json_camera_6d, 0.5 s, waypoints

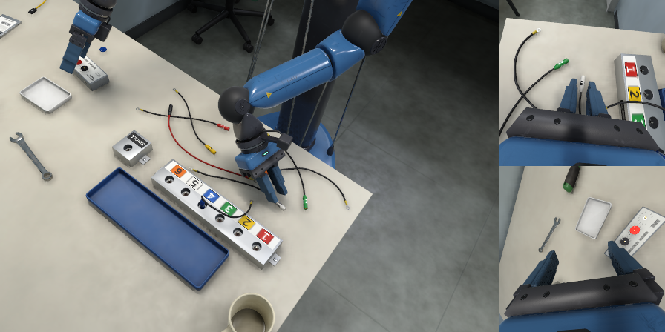R -418 -258 920, -54 70 46, -8 -58 81, 94. L 61 61 871, 39 84 39, -72 54 -44, 21. Camera 779, 9 -56 -82
{"right": {"position": [-0.418, -0.258, 0.920], "rotation": [-0.835, -0.407, -0.370, -0.076, -0.582, 0.810], "gripper": 0.094}, "left": {"position": [0.061, 0.061, 0.871], "rotation": [0.573, 0.107, -0.813, -0.721, 0.538, -0.437], "gripper": 0.021}}

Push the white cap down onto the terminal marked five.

{"right": {"position": [-0.418, -0.258, 0.920], "rotation": [-0.835, -0.407, -0.370, -0.076, -0.582, 0.810], "gripper": 0.094}, "left": {"position": [0.066, 0.077, 0.879], "rotation": [0.579, 0.103, -0.809, -0.713, 0.545, -0.441], "gripper": 0.021}}
